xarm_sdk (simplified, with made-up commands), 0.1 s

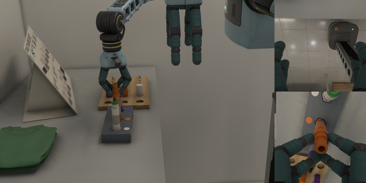R 469 -68 131, 0 0 -100, 96 27 0, 18, tips 18 -16 130, 19 19 131, -19 5 126, -19 -5 126. L 293 362 377, 0 0 -100, 0 -100 0, 112, tips 19 66 131, 19 -66 131, -19 -66 131, -19 66 131. Base. Camera 362 1048 560, 3 -93 -37, -100 -2 -4
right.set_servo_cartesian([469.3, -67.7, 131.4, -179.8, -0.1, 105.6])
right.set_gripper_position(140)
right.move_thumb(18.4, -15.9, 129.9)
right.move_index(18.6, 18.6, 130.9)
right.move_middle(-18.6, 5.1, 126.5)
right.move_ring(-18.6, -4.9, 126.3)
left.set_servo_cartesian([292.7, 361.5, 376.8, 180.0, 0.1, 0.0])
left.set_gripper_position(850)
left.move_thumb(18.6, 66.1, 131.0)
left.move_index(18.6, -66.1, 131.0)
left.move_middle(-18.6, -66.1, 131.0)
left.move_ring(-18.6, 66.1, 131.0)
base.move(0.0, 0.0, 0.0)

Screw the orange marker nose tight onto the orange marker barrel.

right.set_servo_cartesian([457.0, -68.5, 131.4, -179.8, 0.0, 70.5])
right.set_gripper_position(27)
right.move_thumb(18.5, 7.5, 118.3)
right.move_index(18.6, -19.4, 108.9)
right.move_middle(-18.6, -16.8, 111.6)
right.move_ring(-18.6, 16.6, 112.2)
left.set_servo_cartesian([292.4, 361.2, 376.8, 180.0, 0.1, 0.0])
